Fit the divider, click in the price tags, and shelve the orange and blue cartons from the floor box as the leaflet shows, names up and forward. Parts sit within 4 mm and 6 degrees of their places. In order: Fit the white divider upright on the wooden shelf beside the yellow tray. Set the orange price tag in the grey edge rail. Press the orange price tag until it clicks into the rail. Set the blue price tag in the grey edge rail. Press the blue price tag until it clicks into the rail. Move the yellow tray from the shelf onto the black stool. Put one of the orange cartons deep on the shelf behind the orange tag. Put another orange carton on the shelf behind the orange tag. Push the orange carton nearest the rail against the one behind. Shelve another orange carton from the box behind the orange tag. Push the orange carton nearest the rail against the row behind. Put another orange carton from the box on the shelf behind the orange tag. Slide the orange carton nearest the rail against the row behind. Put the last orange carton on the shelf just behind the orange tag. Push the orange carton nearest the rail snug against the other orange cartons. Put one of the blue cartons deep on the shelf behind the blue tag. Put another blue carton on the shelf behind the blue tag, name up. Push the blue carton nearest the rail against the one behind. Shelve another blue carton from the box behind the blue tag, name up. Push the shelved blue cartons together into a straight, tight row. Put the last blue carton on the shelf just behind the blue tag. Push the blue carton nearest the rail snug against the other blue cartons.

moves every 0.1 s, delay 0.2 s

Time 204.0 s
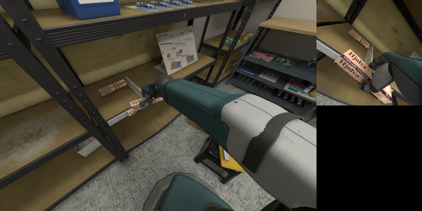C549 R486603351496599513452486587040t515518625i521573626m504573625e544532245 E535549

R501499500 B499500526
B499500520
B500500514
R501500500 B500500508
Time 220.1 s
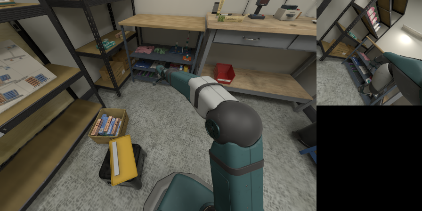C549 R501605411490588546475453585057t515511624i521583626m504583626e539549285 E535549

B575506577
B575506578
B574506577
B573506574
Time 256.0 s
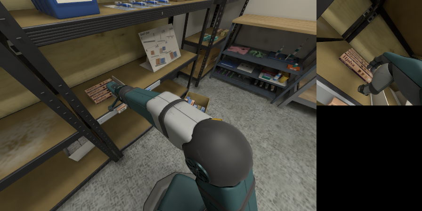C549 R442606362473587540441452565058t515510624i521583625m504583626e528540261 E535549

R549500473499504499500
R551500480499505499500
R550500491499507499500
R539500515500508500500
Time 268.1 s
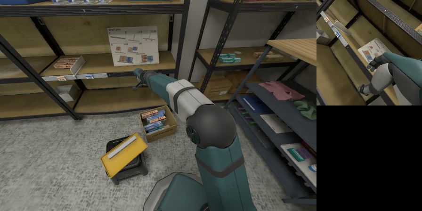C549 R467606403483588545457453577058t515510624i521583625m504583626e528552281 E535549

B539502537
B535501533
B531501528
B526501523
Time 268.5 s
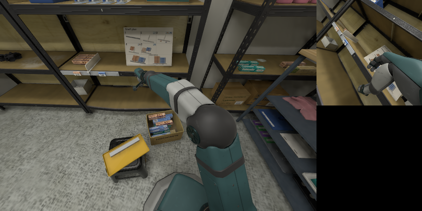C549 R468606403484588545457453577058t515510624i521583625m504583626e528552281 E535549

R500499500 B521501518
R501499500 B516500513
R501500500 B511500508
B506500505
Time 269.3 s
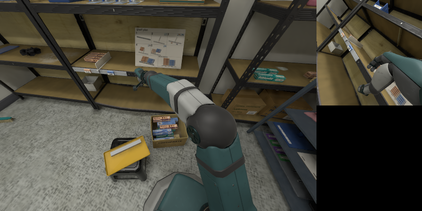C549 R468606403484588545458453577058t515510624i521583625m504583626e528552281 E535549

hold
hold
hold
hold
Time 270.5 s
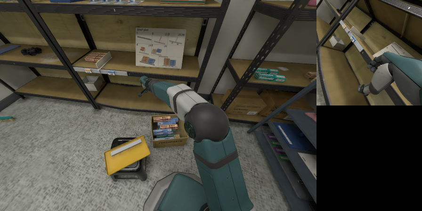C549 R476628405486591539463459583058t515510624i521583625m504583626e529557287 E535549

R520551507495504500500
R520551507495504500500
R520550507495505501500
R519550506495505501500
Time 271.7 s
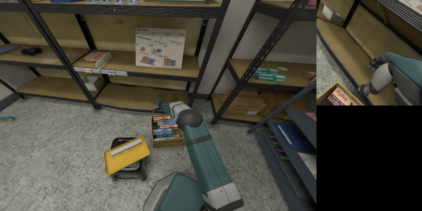C549 R500694413489597520483479596058t515510624i521583625m504583626e532593310 E535549

R520549506496505500500
R517541506496504500500
R513532504497503500500
R508517502
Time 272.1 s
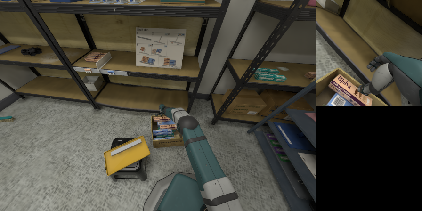C549 R508714415489598514490485598058t515510624i521583625m504583626e535611314 E535549

R503506501500501500500
hold
hold
hold
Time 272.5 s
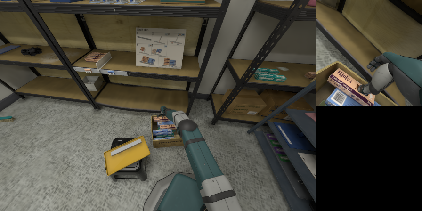C549 R510719416489599513492486599058t515510624i521583625m504583626e535616314 E535549

R512499497500505504500
R524500495500511507500
R531499494499514509500
R533501493499515510500
R534500493500515510500
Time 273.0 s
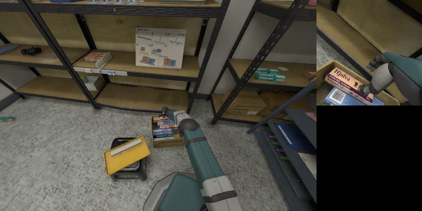C549 R518719414482597514506487599058t515510624i521583625m504583626e539612315 E535549

R534502492500515510500
R532509493500514509500
R528520494500512508500
R518533496500507505500
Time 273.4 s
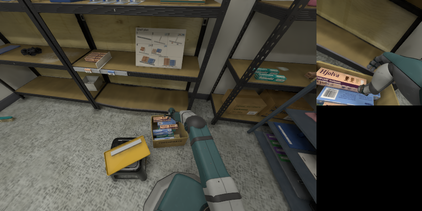C549 R531720412471594519529489595058t515510624i521583625m504583626e546609316 E535549

R507540498500503502500
R502538499
R501531500
R500526500
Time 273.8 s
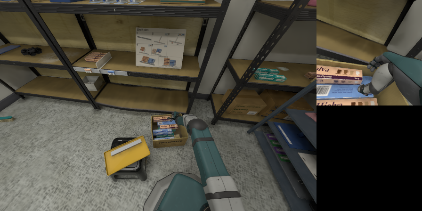C549 R536735410468592521536491593058t515510624i521583625m504583626e548622316 E535549

R497522500500499500500
R491512499500498500500
R487504497501498500500
R484500495501497500500
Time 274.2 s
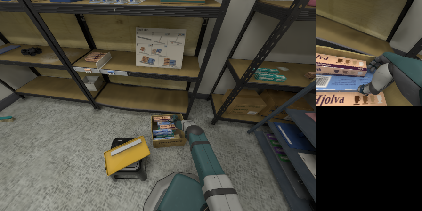C549 R535744410468593521535491593058t515510624i521583625m504583626e547632314 E535549

R484499494500497500500
R490497493i500499500
R495495491
R497495487i502495500
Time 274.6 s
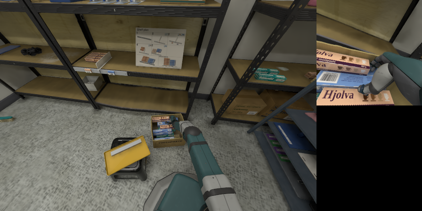C549 R529744408468592520532491594060t515510624i519587625m504583626e545630315 E535549

R499497483i502494500
R499500481i503494500
R498502480i503493500
R497503480
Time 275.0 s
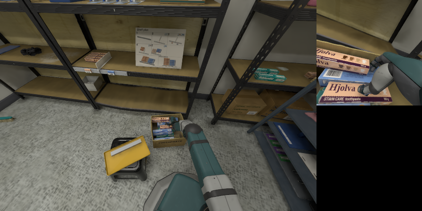C549 R530743402468592520533491594060t515510624i519586625m504583626e545624315 E535549

R497503481i503493500
R499502488i503493500
R503502495499500500500i503493500
R506501500500501500500
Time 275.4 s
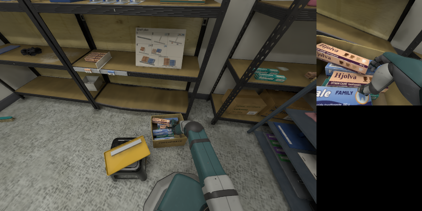C549 R531744395468592521533490594059t515510624i521584625m504583626e545621316 E535549

R507498501500501500500
R505488500i499502501
R502477501i498504500
R495472505i498504500
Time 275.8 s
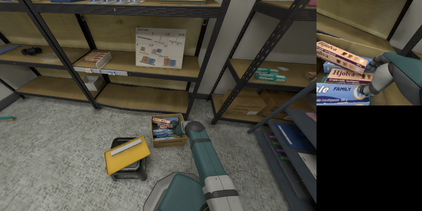C549 R534744394468592521534491594056t515510624i523578625m504583626e546619316 E535549

R485474509501498500500i499503500
R473480514502496500500
R464486518502495501500i500501500
R460489520502495501500
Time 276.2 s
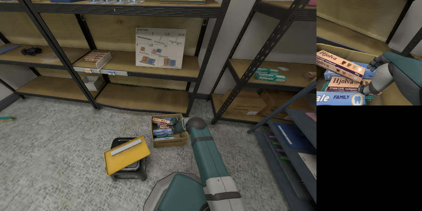C549 R530733397468592521532489594058t515510624i521583626m504583626e544611315 E535549

R462490520502495501500
R467491517502496501500
R475493512502497501500
R486496506501498500500
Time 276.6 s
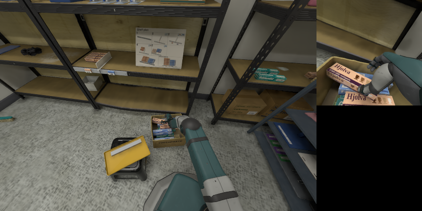C549 R512728406464591521524487596058t515510624i521583625m504583626e537614315 E535549

hold
hold
hold
hold
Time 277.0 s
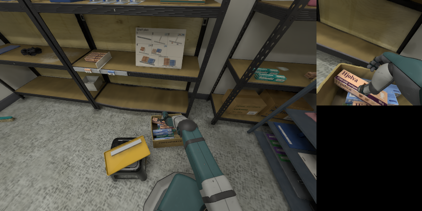C549 R508727408464591521523486596058t515510624i521583625m504583626e535615314 E535549

R499511500497501501500t500503500i500498500m500499500
R498521500493502501500t500508500i500495500m500497500
R498525499493502501500t500503500i500498500m500499500
R499520499496501501500t500499500
R500518499498501500500i500502500
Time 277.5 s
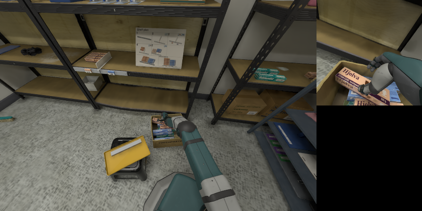C549 R508732408463592516524493597052t515514624i521580625m504582626e535622314 E535549

R500515500499500500500
R500515500
R500514500
R501508500
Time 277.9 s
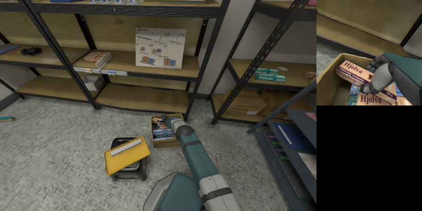C549 R507740407463592513525496597055t515512624i521582625m504582626e535630313 E535549

R501502500
hold
Rt500505500i500495500m500494500
hold
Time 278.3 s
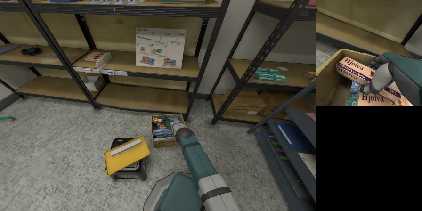C549 R508743407463592514525496597055t515512624i521582625m504582626e535633313 E535549

Rt500505500i500495500
Rt500504500i500495500m500494500
Rt500504500i500495500m500494500
Rt500504500i500495500m500499500
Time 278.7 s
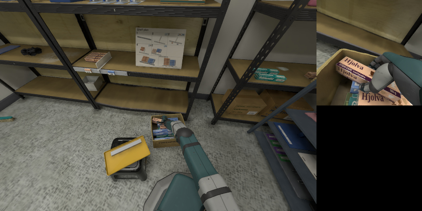C549 R508743407463592514525496597044t515517624i521576626m504576626e535633313 E535549

Ri500498499m500499499
Rt500509499i500496499m500498499
Rt501513497i500493498m500495498
hold
Rt501513498i500491499m500494499
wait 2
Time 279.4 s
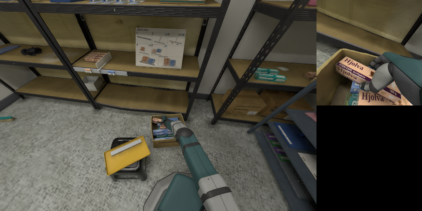C549 R508743407463592514525496597040t515519624i521573625m504574626e535633313 E535549

Rt501514498
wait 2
R502490500
R504479499500501500500
R505466499
R504459498
R501451498
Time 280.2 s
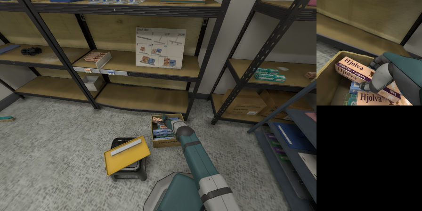C549 R509737407463592514526496597040t515519624i521573625m504574626e535623314 E535549

R497448496
R491447494500499500500
R486448492500498500500
R484449491499497500500
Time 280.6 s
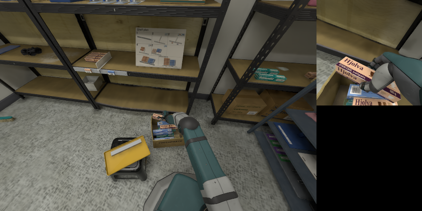C549 R509717406463592514526495597040t515519625i521573625m504574626e535602313 E535549

R483449490499497500500
R481449490500497500500
R481449490500497500500
R482450490499497500500
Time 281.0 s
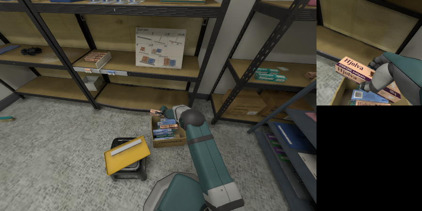C549 R501693401462592513521495598040t515519625i521573625m504574626e533583307 E535549

R482449490499497500500
R482450490499497500500
R482450490500497501500
R482450490500497501500
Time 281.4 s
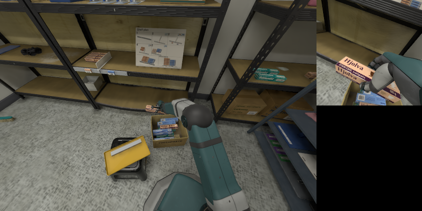C549 R495674397462592511518496598040t515519625i521573626m504574626e532568298 E535549

R482449490500497500500
R482450490499497500500
R482450490499497500500
R482450490500497500500
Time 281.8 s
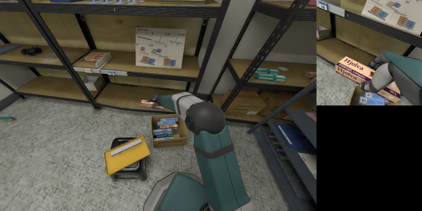C549 R487653393461592509513496599040t515519625i521573626m504574626e532557289 E535549

R482449489500497500500
R483449490500497500500
R482450490500497500500
R482451490500497500500
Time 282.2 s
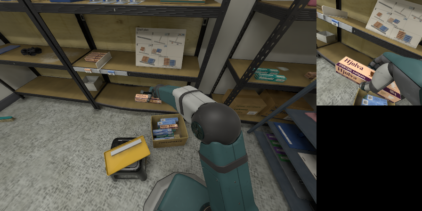C549 R480631389460592507509496600040t515519625i521573626m504574626e532550280 E535549

R482449490500497501500
R482449490500497501500
R483451490500497500500
R486459491500497500500
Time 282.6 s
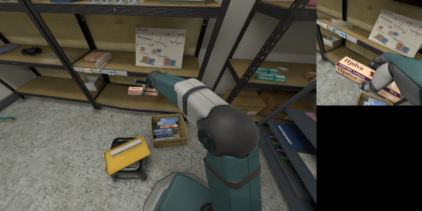C549 R473610385460591505505496600040t515519625i521573626m504574626e532545274 E535549

R488468493
R493482496
hold
R499499500500500500500
